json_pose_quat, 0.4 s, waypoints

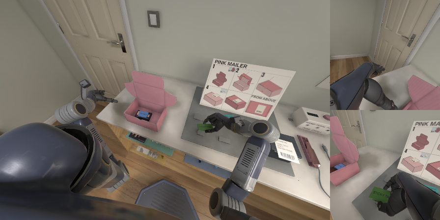R 472 -56 84, -20 55 -81, 94 35 0, 22, tips 15 20 124, 15 70 125, 7 43 64, -10 41 58, -21 41 52. L 397 483 172, 76 -20 -62, -26 -97 0, 96, tips 15 12 123, 21 -106 124, 4 -106 125, -13 -107 122, -28 -104 102. Base. Head 22 50. Camera 104 30 587, 59 24 -77, 38 -93 0
{"right": {"position": [0.472, -0.056, 0.084], "rotation": [0.252, -0.541, -0.782, -0.177], "gripper": 0.022, "thumb": [0.015, 0.020, 0.124], "index": [0.015, 0.070, 0.125], "middle": [0.007, 0.043, 0.064], "ring": [-0.010, 0.041, 0.058], "little": [-0.021, 0.041, 0.052]}, "left": {"position": [0.397, 0.483, 0.172], "rotation": [0.056, 0.891, -0.117, 0.434], "gripper": 0.096, "thumb": [0.015, 0.012, 0.123], "index": [0.021, -0.106, 0.124], "middle": [0.004, -0.106, 0.125], "ring": [-0.013, -0.107, 0.122], "little": [-0.028, -0.104, 0.102]}, "base": [0.000, 0.000, 0.000], "head": [0.388, 0.872]}

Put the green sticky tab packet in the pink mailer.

{"right": {"position": [0.472, -0.056, 0.088], "rotation": [0.249, -0.544, -0.783, -0.173], "gripper": 0.007, "thumb": [0.016, 0.031, 0.122], "index": [0.016, 0.059, 0.123], "middle": [0.007, 0.045, 0.062], "little": [-0.021, 0.040, 0.052]}, "base": [0.001, 0.001, -0.001]}
